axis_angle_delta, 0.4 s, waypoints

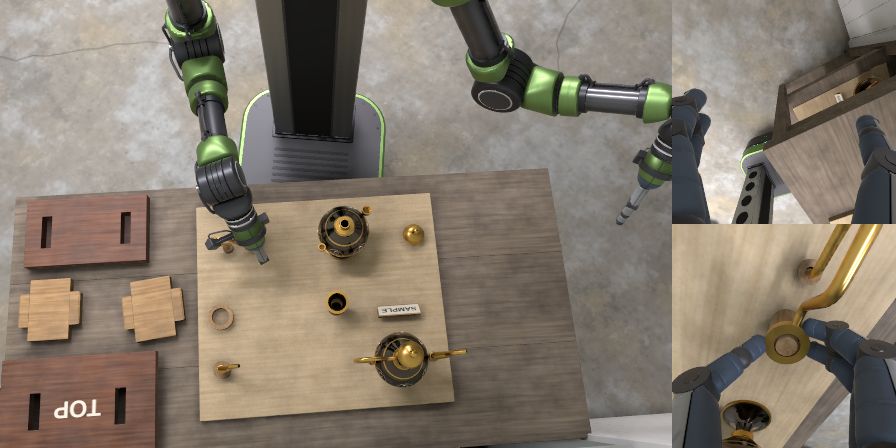R 457 -80 64, 0 0 -100, -82 -57 0, 31, tips 0 -23 144, 12 24 146, -12 26 146. L 305 701 162, 5 12 -99, 91 -42 0, 126, tips 0 75 145, 12 -74 147, -12 -74 147. Base. Camera 769 84 1388, -27 1 -96, -7 100 3

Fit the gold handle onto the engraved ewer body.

right position: -0.1 0.1 1.5; rotation: -0.08 -0.72 0.69 0.4; gripper: 1.6; thumb: 0.0 2.2 -0.9; index: 0.0 -2.1 -0.8; middle: 0.0 -2.2 -0.7
left position: 0.0 0.0 0.0; rotation: 0.69 -0.72 -0.02 0.1
base: 0.0 0.0 0.0
